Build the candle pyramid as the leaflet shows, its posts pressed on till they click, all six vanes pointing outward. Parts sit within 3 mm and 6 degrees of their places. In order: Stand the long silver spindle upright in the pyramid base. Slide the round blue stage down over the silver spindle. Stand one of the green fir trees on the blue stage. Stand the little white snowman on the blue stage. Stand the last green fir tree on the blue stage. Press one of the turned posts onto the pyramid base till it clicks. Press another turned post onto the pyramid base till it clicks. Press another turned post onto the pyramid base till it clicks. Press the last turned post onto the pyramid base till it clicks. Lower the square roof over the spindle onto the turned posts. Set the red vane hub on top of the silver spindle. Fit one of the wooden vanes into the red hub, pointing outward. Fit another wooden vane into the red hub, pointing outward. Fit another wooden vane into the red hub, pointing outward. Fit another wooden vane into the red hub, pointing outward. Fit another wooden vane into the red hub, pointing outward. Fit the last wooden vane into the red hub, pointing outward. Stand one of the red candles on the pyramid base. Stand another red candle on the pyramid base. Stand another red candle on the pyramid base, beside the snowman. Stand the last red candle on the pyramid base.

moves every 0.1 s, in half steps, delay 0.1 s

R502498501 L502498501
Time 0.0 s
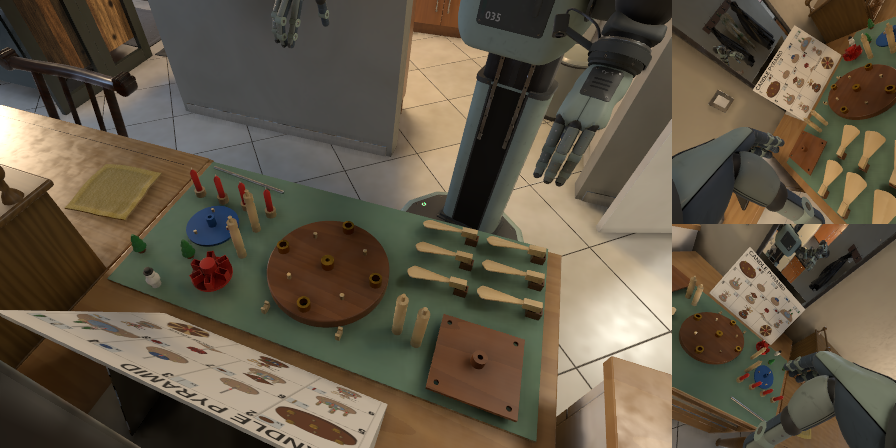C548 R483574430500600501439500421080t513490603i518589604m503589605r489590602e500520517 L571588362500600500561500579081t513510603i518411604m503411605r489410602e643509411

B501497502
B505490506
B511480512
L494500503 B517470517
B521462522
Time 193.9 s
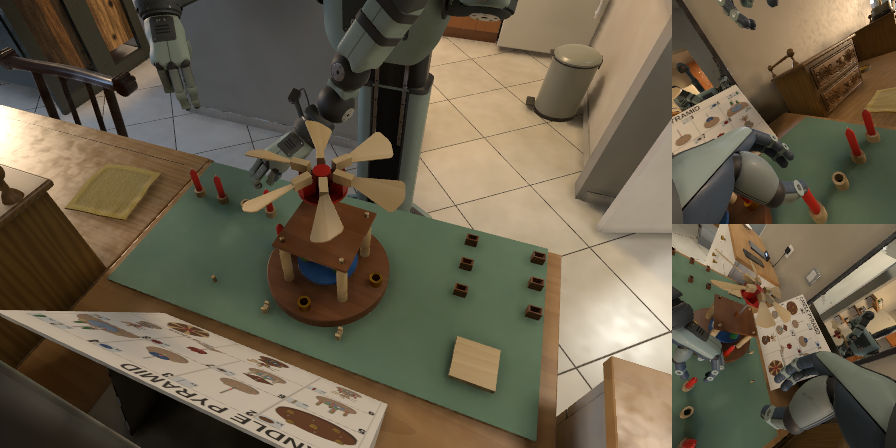C548 R436587399499600500524500403029t512519604i520560605m505560605r491533555e409535487 L459632401454589506558524578027t513481605i520442605m506442605r492466555e533537411

L504516497
L503534495502500501500
L502542496
L503544499t500497500i500501500m500502500
L504540502t500494500i500504500m500505500e499544481
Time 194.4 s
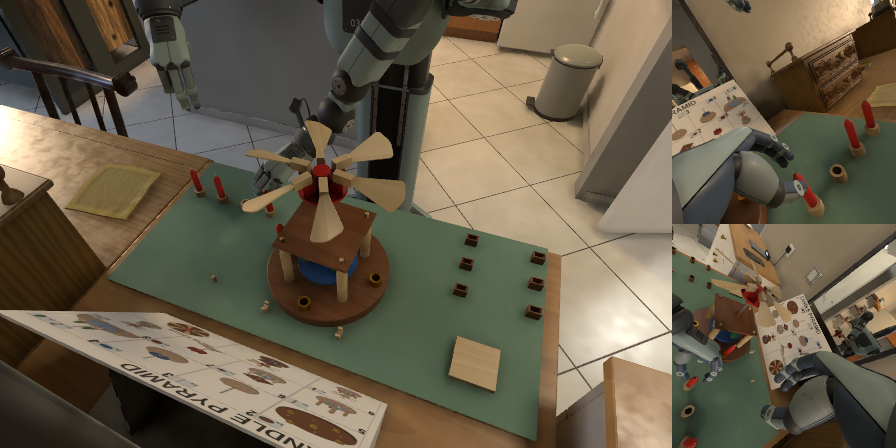C548 R436587399499600500524500403029t512519604i520560605m505560605r491533555e409535487 L459640400454589507558524578027t513481605i520442605m506442605r492466555e531544408

L503532504e508542477
R504496502 L503516499t500495500i500504500m500505500e509526484
L503504499t500495500i500504500m500505500
Lt499495500i500504500m500505500
Lt499495500i500504500m500505500
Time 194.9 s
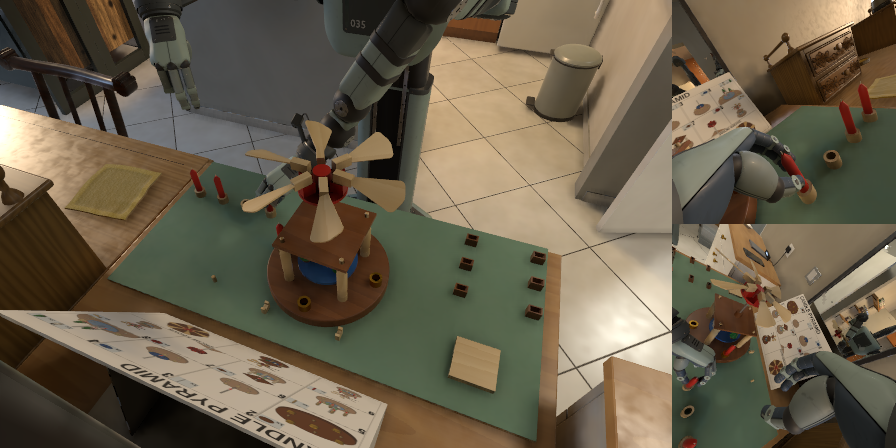C548 R436587399499600500524500403029t512519604i520560605m505560605r491533555e409535487 L459646400454588507558524578013t513473605i520447605m506449605r492466555e532550405

Lt500499500i500505500m500505500
Lt500495498i500501499m500501499
L504500502t501489496i499503499m499503498r500500499
Lt502482494i499505498m499505497r500500497
Lt502483494i499507498m499507497
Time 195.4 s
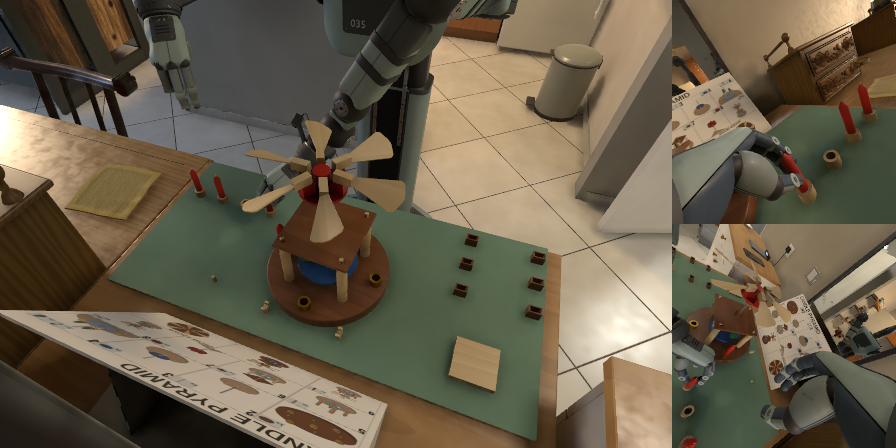C548 R436587399499600500524500403029t512519604i520560605m505560605r491533555e409535487 L459646400454588507558524578009t513471604i520449605m505451605r492466555e532550405

Li499508497m500508496
R502508505497496501500 L502486501r500500498
R501526510491488504500 L502464501t501486495r500500498
R498550517485478508500 L511444501r500500498
R493574526479470509500 L527430501
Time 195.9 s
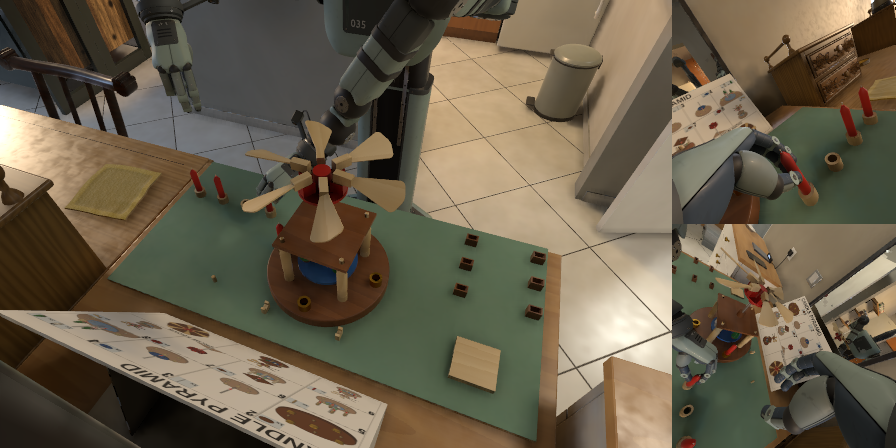C548 R436591400497600495530496405029t512519604i520560605m505560605r491533555e406540491 L460641400454588507558524578007t513470604i520449605m505452605r492466551e535544406

R491586529475464512500i500499500m500499500 L555436495r500500498
R491592529473462513500 L588454493499500497500
R494594528472460514500t501502500 L608468490
R494594528472460514500t501506499i500498500m500498499r500500499 L613472488499500497500r500499498
R493586526473464513500t500502500i500499500m500499500r501500500 L612476486e612482486
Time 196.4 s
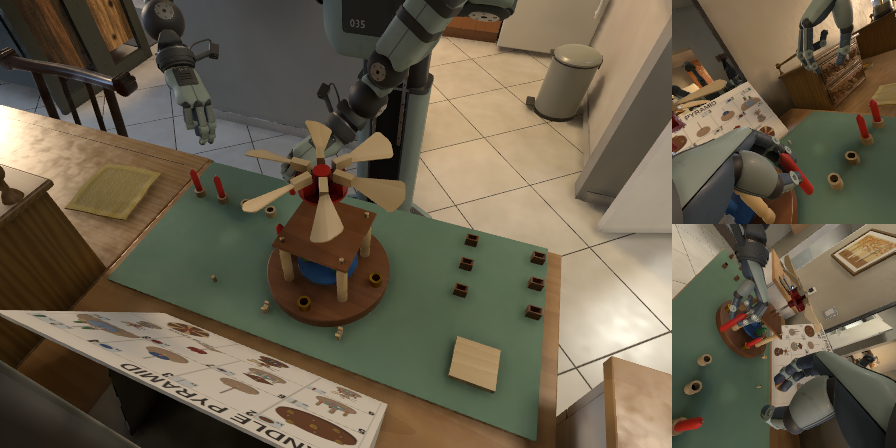C548 R433615407492595470562481424027t513520604i520559605m505559605r491533555e399559505 L480627398455589506558524578007t513470604i520449605m505452605r492466549e555530405

R489578524476468510500t500499500 L614480482501500498500e629494488
R493560517485476508500r500500501 L610486473501500498500e630502495
R499542511493486505500 L606492459499500497500r500499500e624510506
R500524504496496503500 L597498443e609512513
L585500427499500497500e585512519
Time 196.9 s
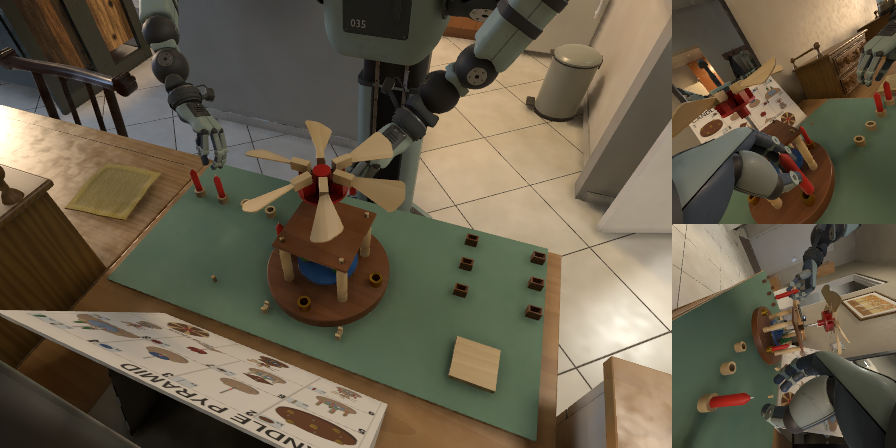C548 R431633411494589454578476443026t513520604i520558605m505558605r492533556e398567508 L510623389457590505558523578007t513470604i520449605m505452605r492465547e589530405

R502500501500500500500 L569500414
L552500403500500496500
L526504396
L499514397497500496500
L470526416
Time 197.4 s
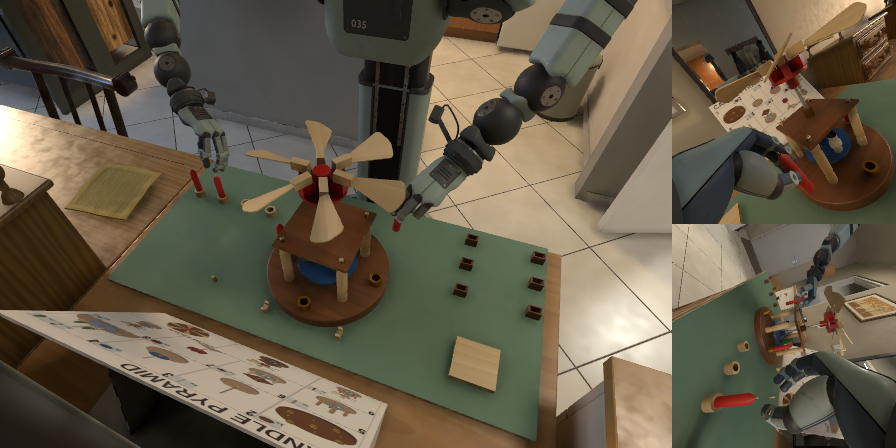C548 R431633411493589454578476443026t513520604i520558605m505558605r492533556e398567508 L522625360460591505559522578007t513470604i520449605m505452605r492464547e594535404

L448536445499500497500
L452538476
L472534494
L493522501
L502508501
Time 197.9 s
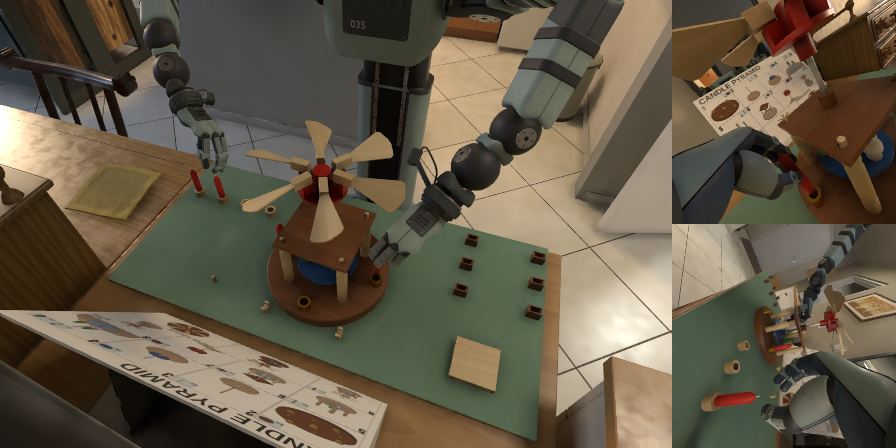C548 R431633411494589454578476443026t513520604i520558605m505558605r492533556e398567508 L513634352461592505560521578007t513470604i520449605m505452605r492464547e583543397

hold
L501500503
hold
hold
hold
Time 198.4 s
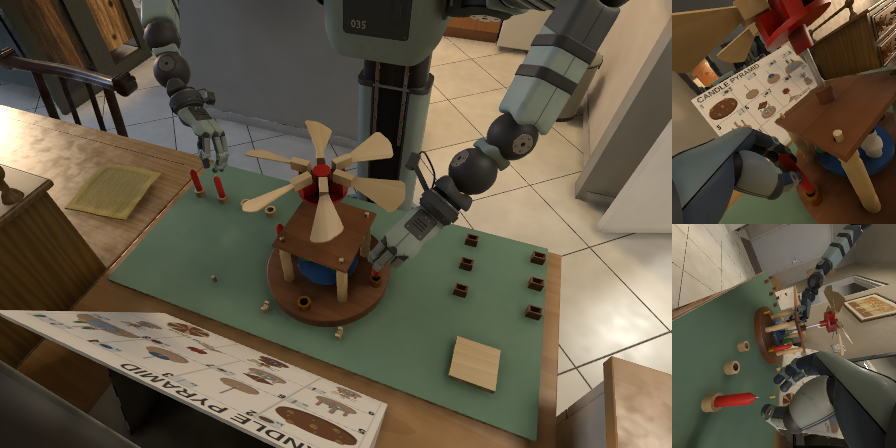C548 R431633411494589454578476443026t513520604i520558605m505558605r492533556e398567508 L513635352461592505559521578007t513470604i520449605m505452605r492464547e583543397

hold
R501498503
R499498502
L502498501t500486495
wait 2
L502498501498500499500t499488496i498506498m500506498
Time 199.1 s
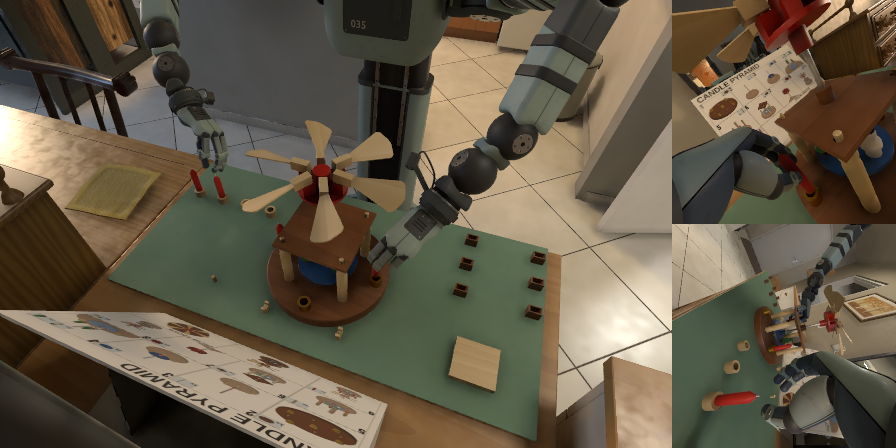C548 R430633411494589454578476443026t513520604i520558605m505558605r492533556e398567508 L513635352461592505559521578007t513470604i520450605m505452605r492464547e583543397

L502498501496500498500t499490497i499505499m500504498
L501498503495500497500
L503498504493500496500t500490497
L504500502t501490497i499505498m499505498
L502502501496500498500
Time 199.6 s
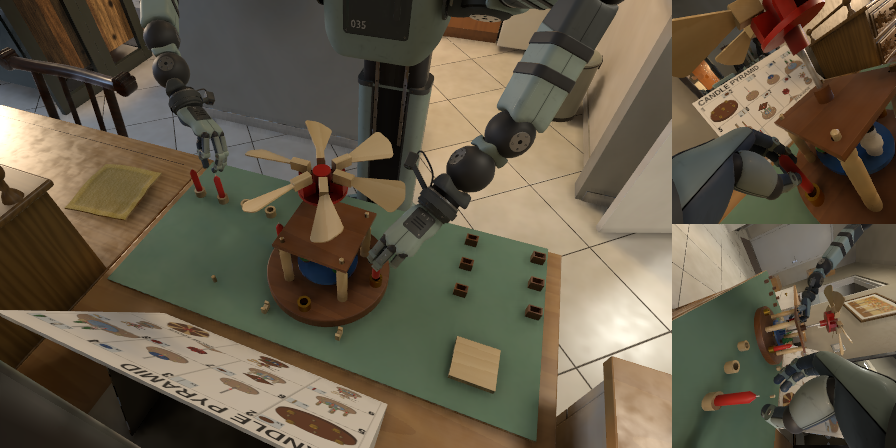C548 R430633411494589454578476443026t513520604i520558605m505558605r492533556e398567508 L513634352463593501560523577007t512470604i520450605m506451605r492464547e582542397

L502504501
L502508501
L502510501
L502510501
L504512502t502489496i498506498m500505497
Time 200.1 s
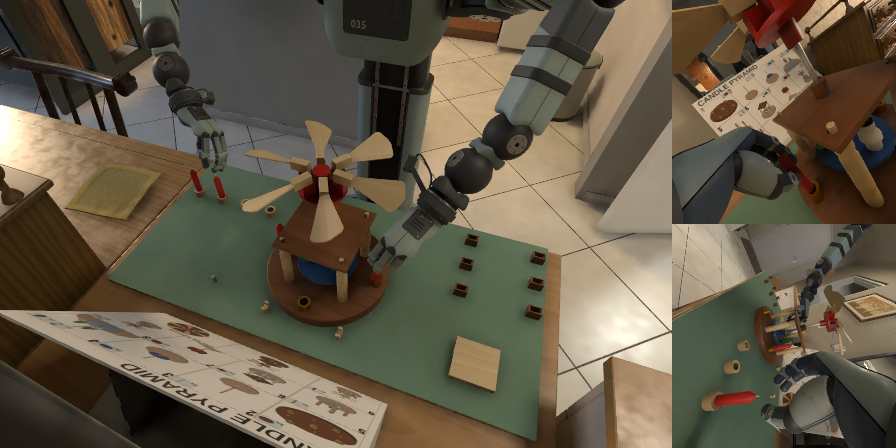C548 R431633411494589454578476443026t513520604i520558605m505558605r492533556e398567508 L513636352463593500560524576007t512470604i520450605m505452605r492464547e581544396

L504514502t502488496i498507498m500506497
L502498501500500500500t501487495i498508497m500507496
Lm500508497
hold
Lt501487495
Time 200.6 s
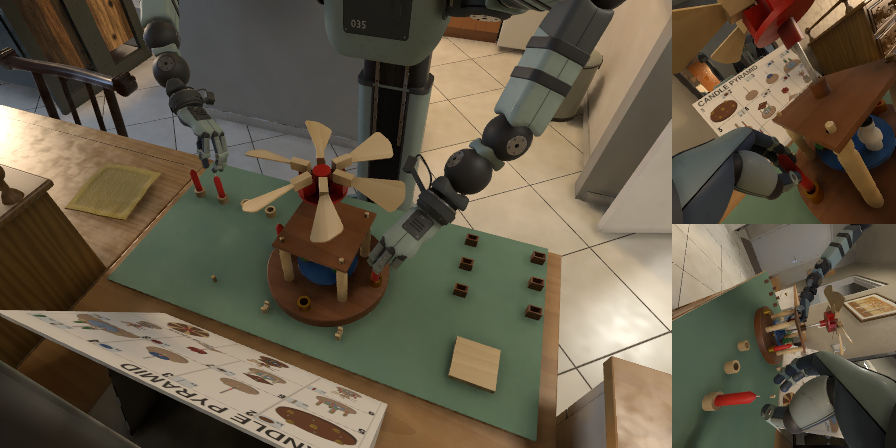C548 R430633411494589454578476443026t513520604i520558605m505558605r492533556e398567508 L513636352463593500560524576006t513469604i520449605m505451605r492464547e581544396

hold
L504500502
hold
L504492502501500498500
L503486504500500496500
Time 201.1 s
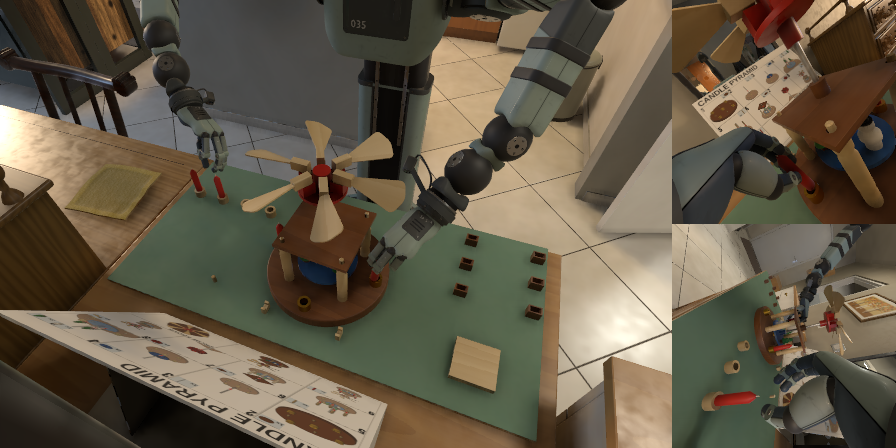C548 R431633411494589454578476443026t513520604i520558605m505558605r492533556e398567508 L513636352463593500560524576006t513469604i520450605m505452605r492464547e582543396

L501488503501500494500
L501496503502500492500
hold
L500500500501500498500
L502500501
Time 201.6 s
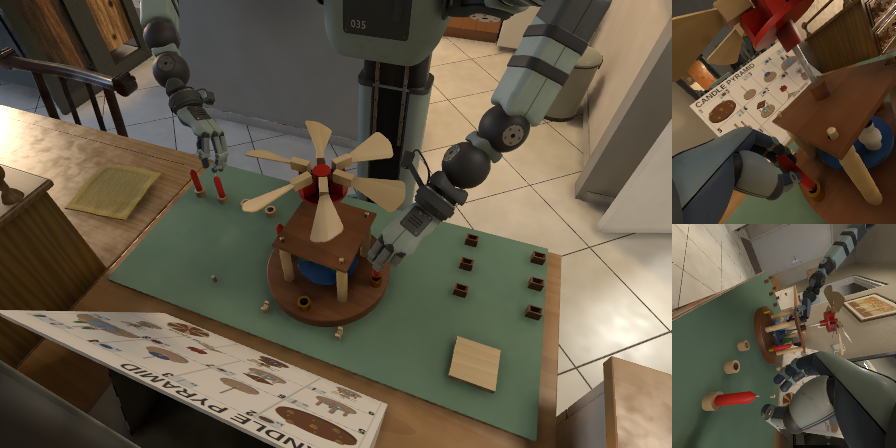C548 R430633411494589454578476443026t513520604i520558605m505558605r492533556e398567508 L513635352468595501561520577006t513469604i520450605m505452605r492464547e579541397

hold
hold
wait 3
L499500502
hold
hold
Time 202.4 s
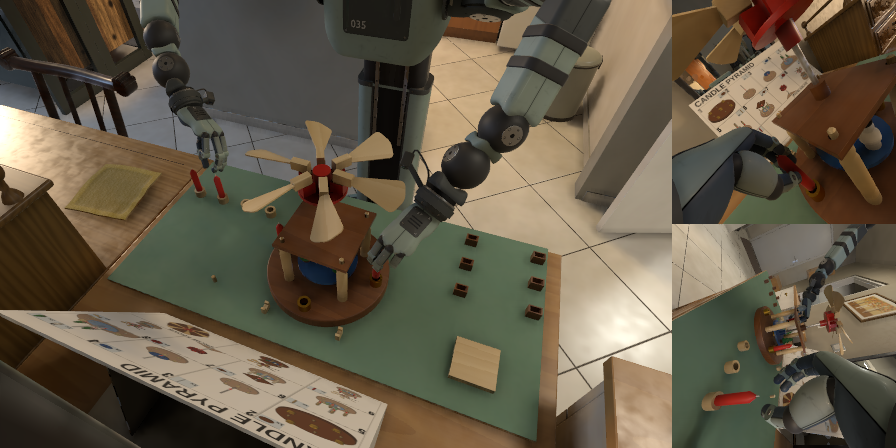C548 R431633411494589454578476443026t513520604i520558605m505558605r492533556e398567508 L513635352468595501561520577006t513469604i520450605m505452605r492464547e579541397

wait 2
L502498501499500497500
L501498503498500495500
L501498503498500495500
L501500503497500496500
L502504501
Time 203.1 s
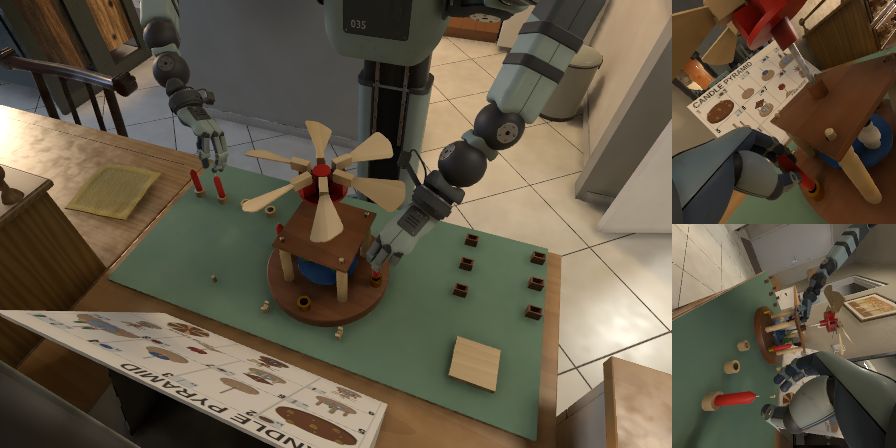C548 R430633411494589454578476443026t513520604i520558605m505558605r492533556e398567508 L513635352472596500562518577006t513469604i520450605m505452605r492464547e577539398

L502508501
L502508501
L502508501
L502508501
L502508501
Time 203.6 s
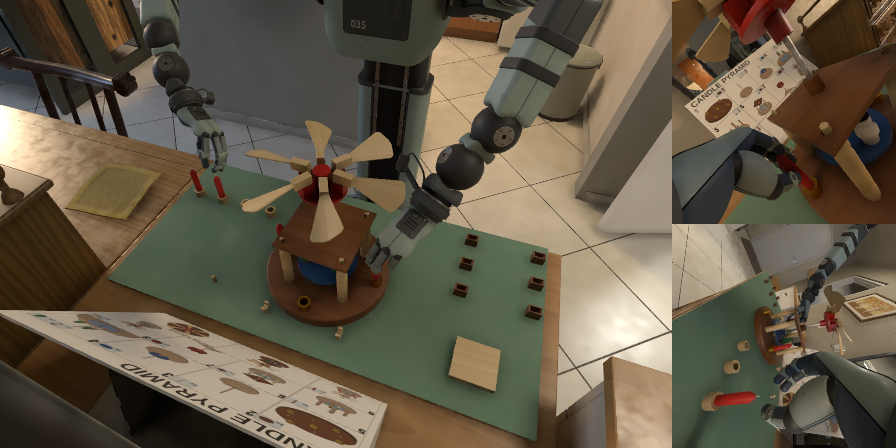C548 R430633411494589454578476443026t513520604i520558605m505558605r492533556e398567508 L513638352472596500562518576006t513469604i520450605m505452605r492464547e577541397

L504508502
L503508504
L502508501
L502508501
L502506501
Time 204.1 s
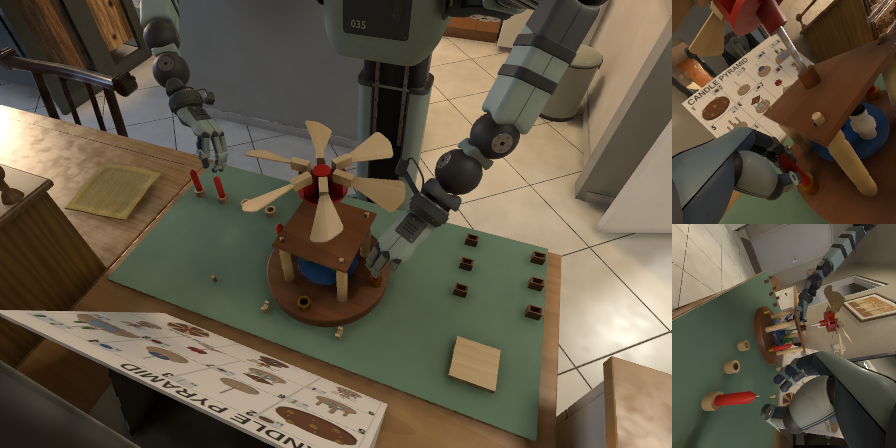C548 R431633411494589454578476443026t513520604i520558605m505558605r492533556e398567508 L513640352472596500562518576006t513469604i520450605m505452605r492464547e576543396

L502504501t501487496m500508496
hold
L503504504
hold
hold
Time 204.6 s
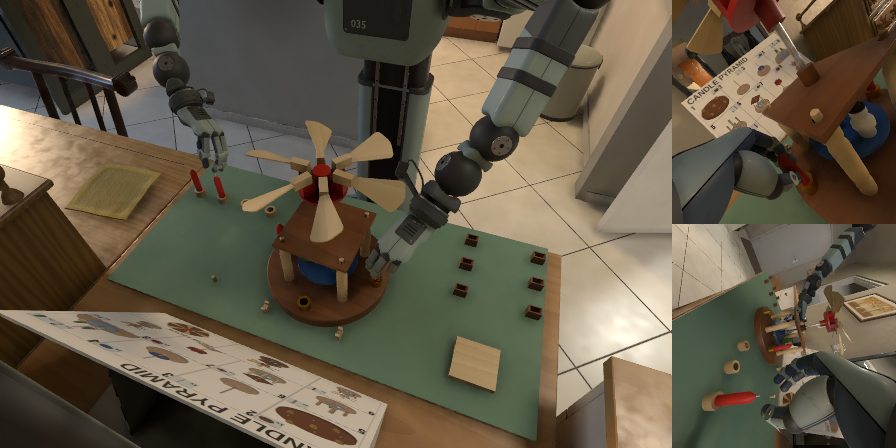C548 R431633411494589454578476443026t513520604i520558605m505558605r492533556e398567508 L513640352472596499562519576006t513470604i520450605m506452605r492464547e576543396

R502516501 Lt500493498i499504499m499504498
R502534501 L503502504t500500499i500501500m500501500
R502544501 Lt500501500i500499500m500499500
R504544502t500501500i500499500m500499500 L502502501
R504540502t500504500i500496500m500495500 Lt500501500i500499500m500498500
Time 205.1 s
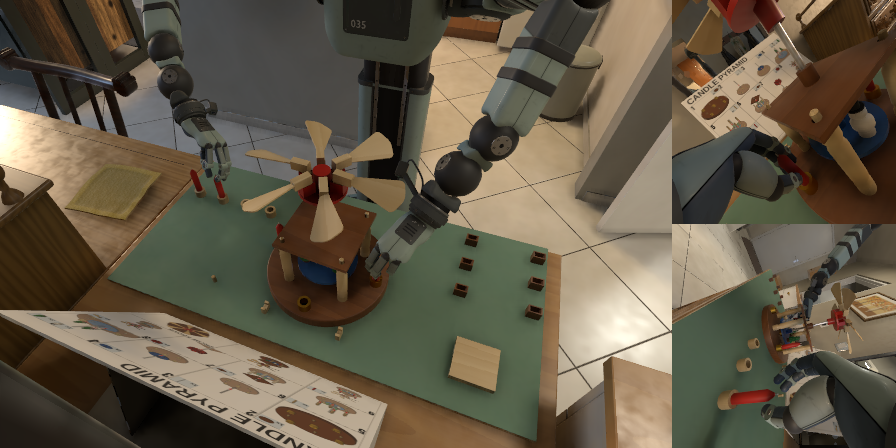C548 R431642411494589454578476443026t513520604i520558605m505558605r492533556e398568504 L513641352472596499562519576009t513471604i520448605m506451605r492464547e576544396

R504532502 Lt500501500i500499500m500498500
R501516503t500504500i500496500m500495500 Lt500505500i500495500m500494500
R501504503t500504500i500495500m500495500 Lt500507500i500492500m500492500r500501504
Rm500495500 Li500494500m500494500r500502505
Rt500503500i500495500m500495500 Lt500503500i500498500r500502506
